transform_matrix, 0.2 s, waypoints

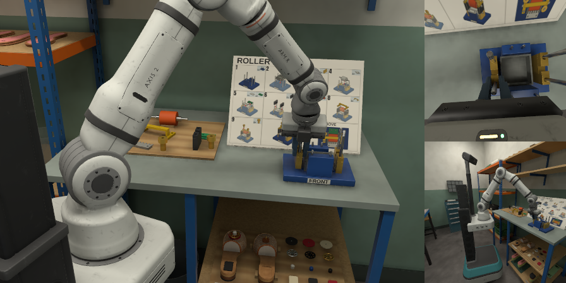R 550 -285 75, 33 10 -94, 28 -96 0, 16. Base. Camera -446 -480 547, 83 38 -41, 42 -91 1
matrix: 0.902 0.279 0.330 0.550 0.262 -0.960 0.095 -0.285 0.344 0.001 -0.939 0.075; gripper: 0.016
base: 0.000 0.000 0.000

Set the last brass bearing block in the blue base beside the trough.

matrix: 0.901 0.279 0.333 0.550 0.262 -0.960 0.096 -0.285 0.347 0.001 -0.938 0.072; gripper: 0.002
